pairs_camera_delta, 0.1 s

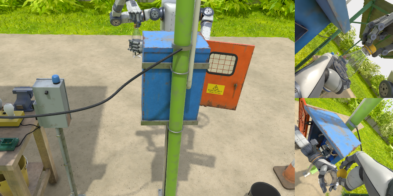R -65 -454 1498, -1 83 55, 44 50 -75, 22, tips 15 25 124, 24 61 125, 5 63 125, -10 42 56, -22 42 51. L -102 -370 1576, -85 -36 39, 51 -40 76, 18, tips 16 -23 123, 21 -63 124, 3 -49 124, -12 -57 121, -27 -88 109. Camera 2029, 3 -82 -57

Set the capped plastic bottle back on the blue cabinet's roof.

R: position x=-1 y=+0 z=-1 rotation rx=-0.2 ry=+12.9 rz=+8.6 grip=-15 thumb thumb_x=+3 thumb_y=+33 thumb_z=-12 index index_x=-3 index_y=-15 index_z=-6 middle middle_x=-1 middle_y=-17 middle_z=-8 ring ring_x=+0 ring_y=+2 ring_z=-1 little little_x=+1 little_y=-1 little_z=+1 | L: position x=+0 y=+0 z=+0 rotation rx=-0.1 ry=-0.1 rz=+0.0 grip=-15 thumb thumb_x=+0 thumb_y=-11 thumb_z=-2 index index_x=+0 index_y=+4 index_z=-1 middle middle_x=+1 middle_y=+5 middle_z=-2 ring ring_x=+0 ring_y=+0 ring_z=-1 little little_x=+0 little_y=+0 little_z=+0
